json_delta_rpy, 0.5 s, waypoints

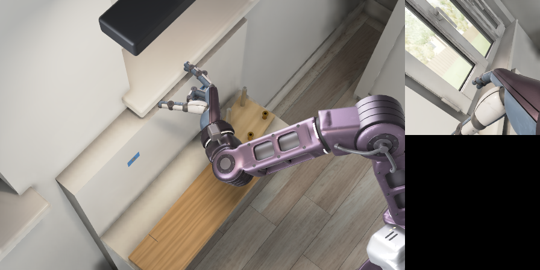R 599 -48 561, 98 21 -4, 21 -97 -7, 81, tips 13 -11 103, 20 89 104, 5 90 105, -8 33 56, -17 32 51. Base. Camera 189 351 1569, 27 -32 -91, -76 -65 0

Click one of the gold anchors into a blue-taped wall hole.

{"arm": {"position": {"x": -11.9, "y": 76.2, "z": -88.0}, "rotation": {"roll": 24.6, "pitch": 23.8, "yaw": 15.0}, "thumb": {"thumb_x": -0.1, "thumb_y": 0.3, "thumb_z": 0.1}, "index": {"index_x": 0.1, "index_y": 0.1, "index_z": 0.0}, "middle": {"middle_x": 0.1, "middle_y": 0.0, "middle_z": 0.0}, "ring": {"ring_x": -0.2, "ring_y": -0.2, "ring_z": 0.5}, "little": {"little_x": 0.4, "little_y": 0.0, "little_z": -0.3}}}
